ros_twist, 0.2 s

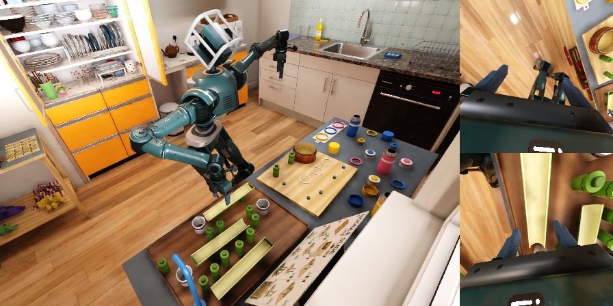R 250 -463 102, 1 2 -100, 95 -32 0, 66. L 302 359 388, 1 0 -100, 34 -94 1, 110. Base. Camera 596 -1062 896, -34 71 -62, 92 39 -6

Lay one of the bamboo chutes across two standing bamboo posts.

right_twist: {linear: {x: -0.025, y: -0.047, z: -0.045}, angular: {x: -0.05, y: 0.01, z: -0.67}}
right_gripper: {position: 0.066}
left_twist: {linear: {x: 0.000, y: 0.000, z: 0.000}, angular: {x: 0.00, y: 0.00, z: 0.00}}
left_gripper: {position: 0.110}
cmd_vel: {linear: {x: 0.000, y: 0.000}, angular: {z: 0.00}}
